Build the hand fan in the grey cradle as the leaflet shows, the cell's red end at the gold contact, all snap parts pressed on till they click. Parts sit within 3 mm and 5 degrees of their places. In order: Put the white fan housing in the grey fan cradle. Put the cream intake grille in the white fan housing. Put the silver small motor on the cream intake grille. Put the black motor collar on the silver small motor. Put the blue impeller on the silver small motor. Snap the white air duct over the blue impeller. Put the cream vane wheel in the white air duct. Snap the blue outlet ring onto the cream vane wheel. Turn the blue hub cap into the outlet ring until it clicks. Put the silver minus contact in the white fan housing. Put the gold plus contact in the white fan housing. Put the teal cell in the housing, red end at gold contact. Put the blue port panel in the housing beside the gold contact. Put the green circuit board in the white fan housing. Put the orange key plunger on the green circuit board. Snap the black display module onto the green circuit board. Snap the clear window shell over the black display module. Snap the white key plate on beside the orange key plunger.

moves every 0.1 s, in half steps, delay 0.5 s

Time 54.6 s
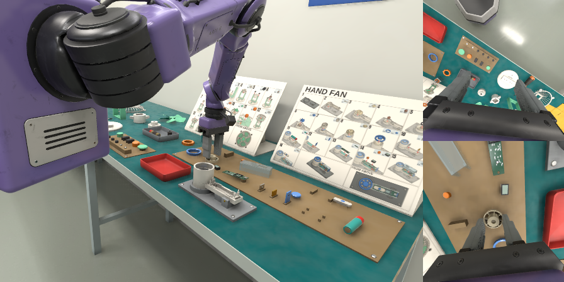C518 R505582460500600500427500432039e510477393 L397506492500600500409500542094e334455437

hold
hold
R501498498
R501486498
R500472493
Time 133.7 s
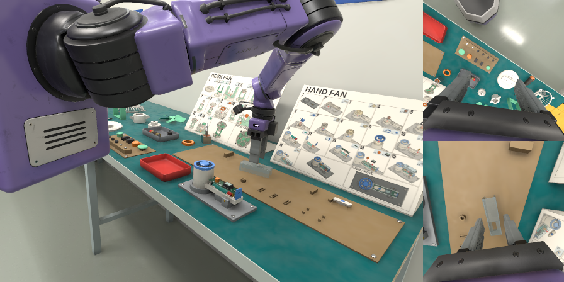C518 R539575442500600500548500588043e535484366 L397506492500600500409500542094e334455437

R500532500
R500522500
R500512500
hold
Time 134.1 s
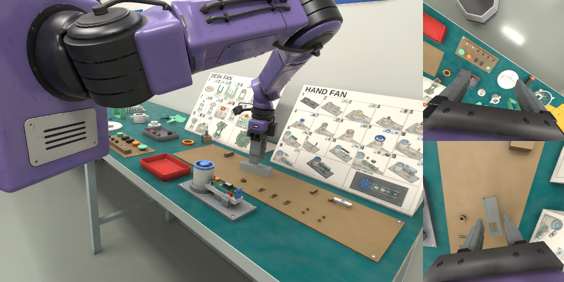C518 R539577441500600500548500587043e535485366 L397506492500600500409500542094e334455437

hold
hold
R498500499500500500474
hold
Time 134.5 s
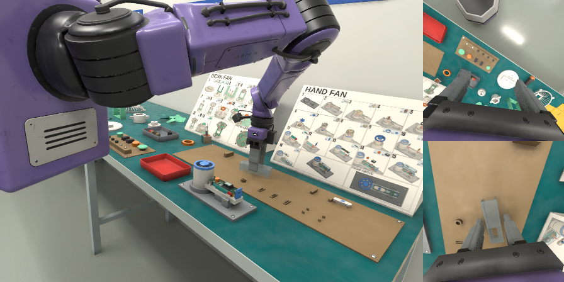C518 R539582441500600500548500588043e536488367 L397506492500600500409500542094e334455437

hold
hold
R500490500500502500500
R500476500
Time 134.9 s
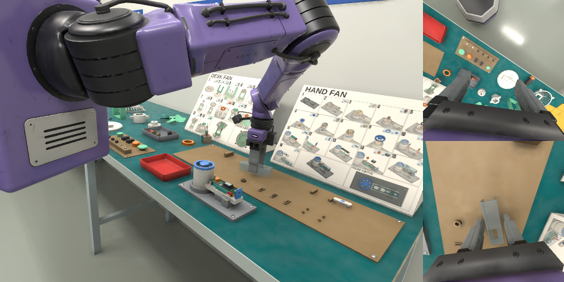C518 R539583441500600500548500588028e536488367 L397506492500600500409500542094e334455437

R494462491500520500500
R486454475500552500500
R478452462500580500500
R473456454498596499500
R473458452497602500500
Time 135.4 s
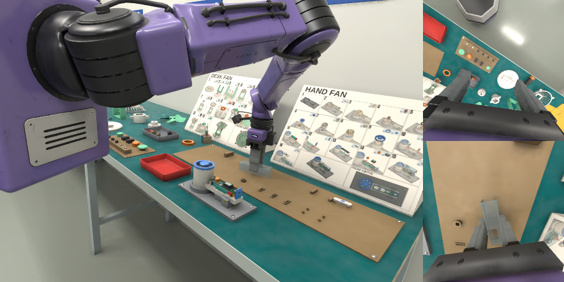C518 R539582441500600500549500587028e536487367 L397506492500600500409500542094e334455437

R473460452499604502500
R473460452499604502500
R472460453500604500500
R471460450498604499500e501480450
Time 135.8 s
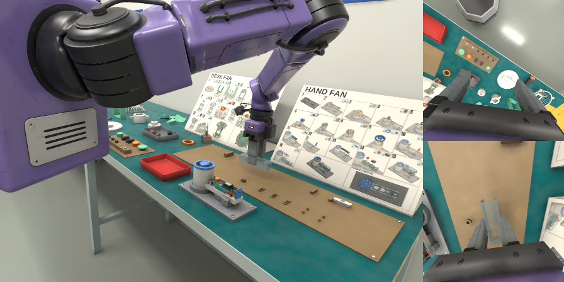C518 R536573436500600501580499560028e537482360 L397506492500600500409500542094e334455437

R470460452497604500500
R471460450499604502500
R473460452499604502500
R473462452499604502500
